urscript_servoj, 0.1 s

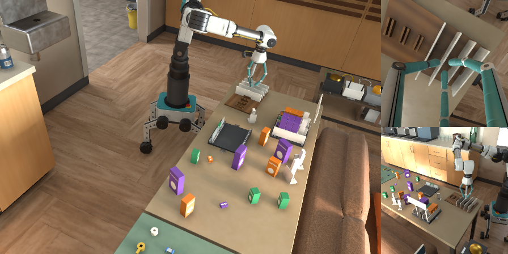R joints -2 110 1 104 -73 76 131, 450 -447 879, 0 0 -100, 44 90 0, 20, tips 0 -17 200, 14 8 199, -14 8 199. Torso joints 238. Base. Camera 144 -2013 1781, -1 78 -63, 99 8 8
servoj([-0.0386, 1.9240, 0.0246, 1.8233, -1.2737, 1.3254, 2.2833])
rq_move(225)
set_thumb([0.000, -0.017, 0.200])
set_index([0.014, 0.008, 0.199])
set_middle([-0.014, 0.008, 0.199])
set_torso([0.238])
set_base([0.000, 0.000, 0.0000])

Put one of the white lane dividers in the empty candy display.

servoj([-0.0399, 1.9235, 0.0244, 1.8234, -1.2746, 1.3240, 2.2836])
rq_move(226)
set_thumb([0.000, -0.016, 0.200])
set_base([0.000, 0.000, -0.0002])
